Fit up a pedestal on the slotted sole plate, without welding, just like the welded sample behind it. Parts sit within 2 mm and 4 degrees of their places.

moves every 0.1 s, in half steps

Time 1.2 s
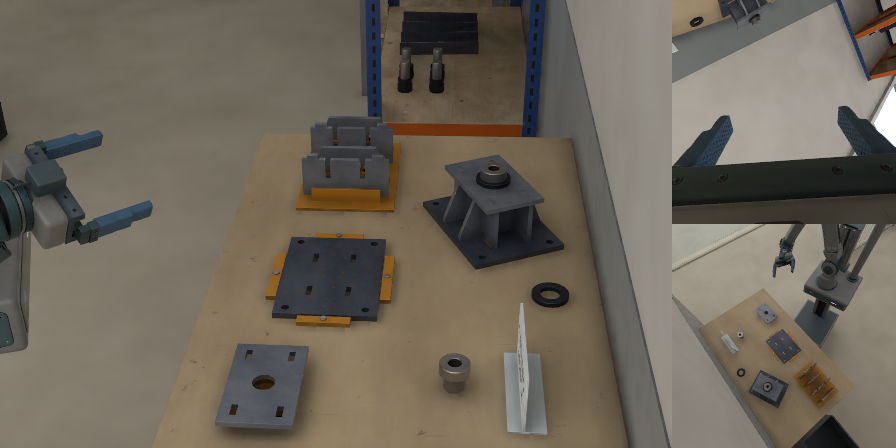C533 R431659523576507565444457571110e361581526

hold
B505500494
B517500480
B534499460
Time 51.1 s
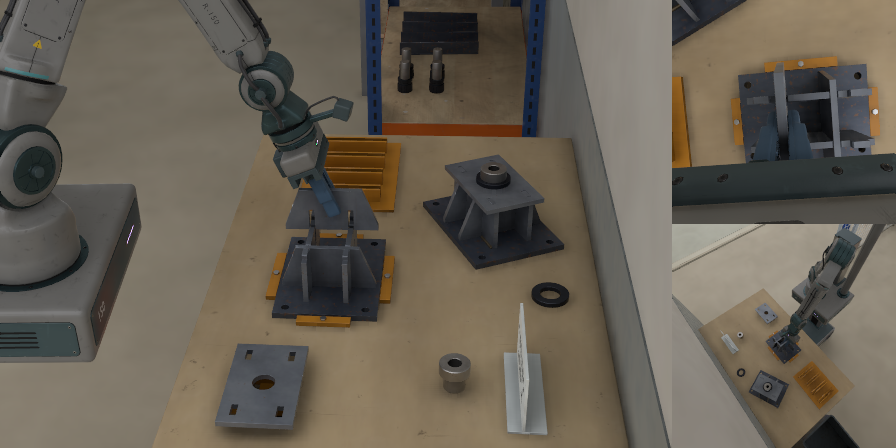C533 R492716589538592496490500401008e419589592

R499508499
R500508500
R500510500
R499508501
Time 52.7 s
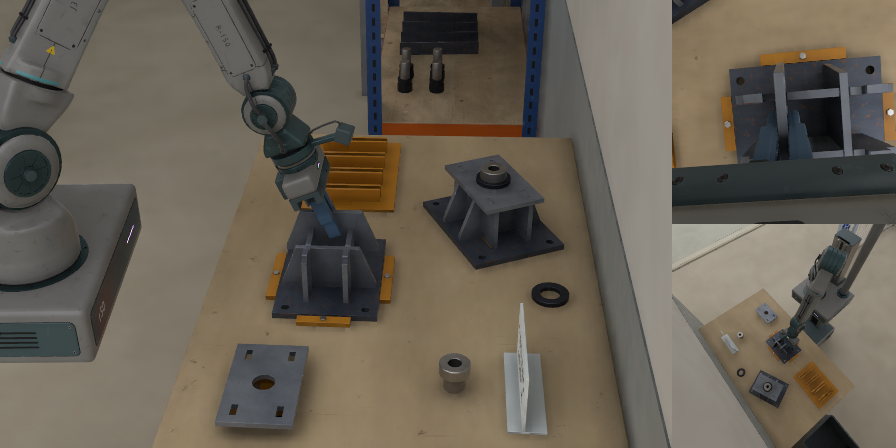C533 R492725589538592497490501401008e428593590

R500508500
R500508500
R497508500
R499508499
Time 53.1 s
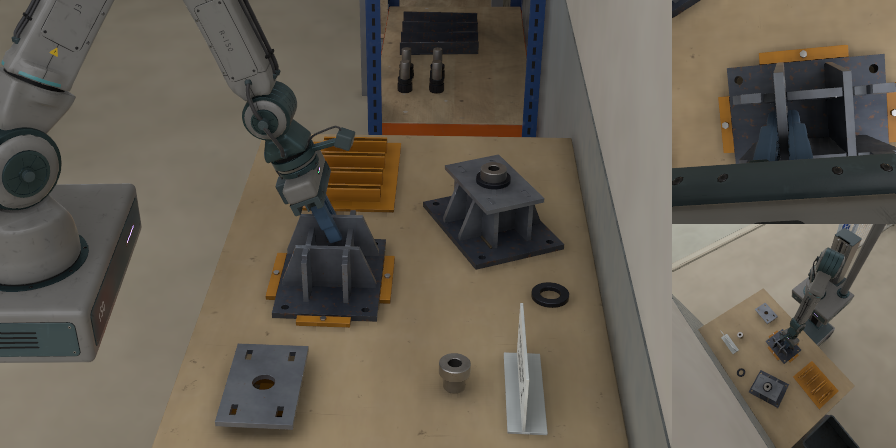C533 R492727590538592497490501401008e430594590

R499510499
R500510500
R500508500
R497508500
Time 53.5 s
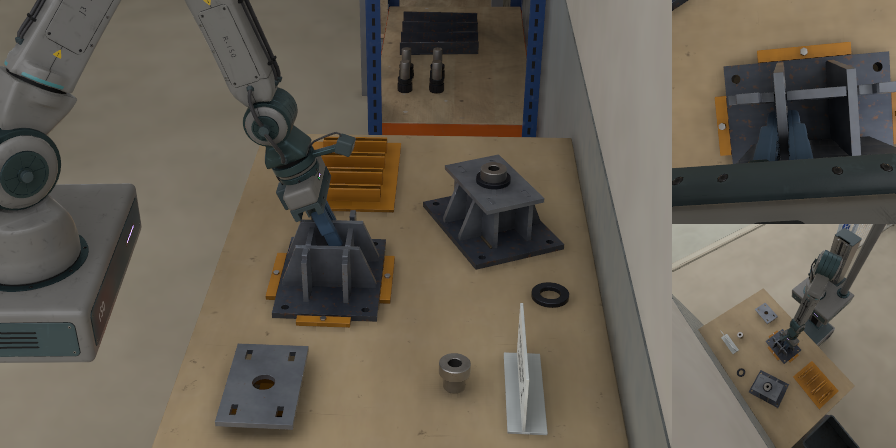C533 R492730590538592497490501401008e433596590

R497508500
R499508499
R499506499
hold
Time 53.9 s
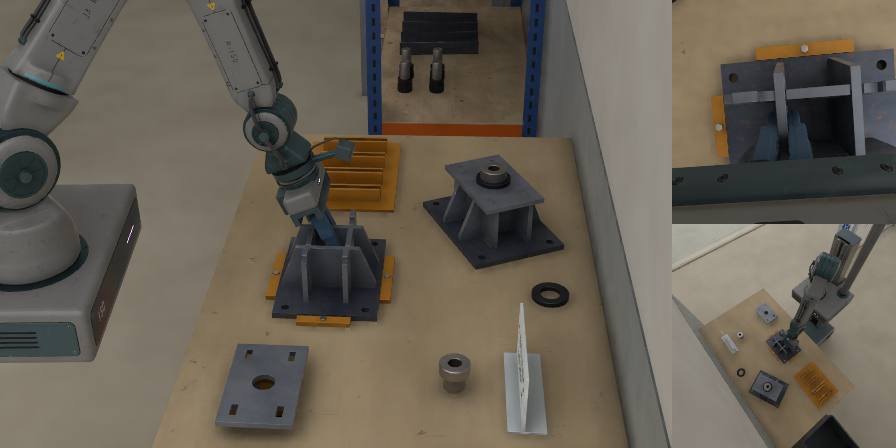C533 R492732590538592497490501401008e435597589

hold
R500502500500500500530
hold
hold
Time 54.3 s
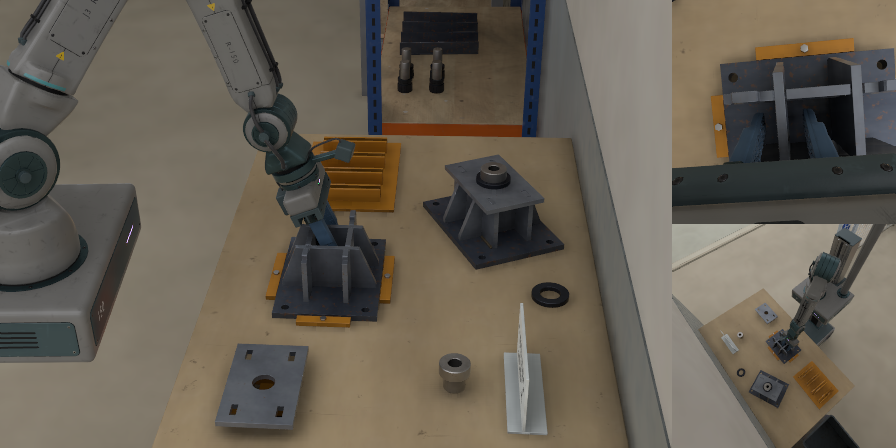C533 R492732590538592497490501401038e435597590

hold
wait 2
R500478500
R500452500
R499422499500498500500
